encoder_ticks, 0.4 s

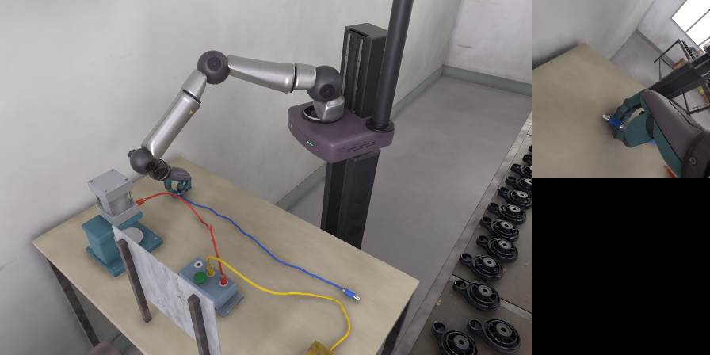R joints 21 78 34 60 130 -89 -5, 557 -119 15, 2 -5 -100, -91 -41 0, 13, tips 15 31 124, 24 60 126, 6 59 125, -10 40 66, -21 39 60. Torso joints 766. Base. Camera 736 955 861, -35 -72 -60, -90 45 -1
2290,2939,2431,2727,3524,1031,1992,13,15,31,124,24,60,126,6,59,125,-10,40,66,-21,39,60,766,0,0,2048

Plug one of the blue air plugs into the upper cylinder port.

2290,2940,2431,2727,3524,1032,1992,0,16,38,123,23,53,125,7,56,125,-10,40,66,-22,39,59,766,0,0,2048
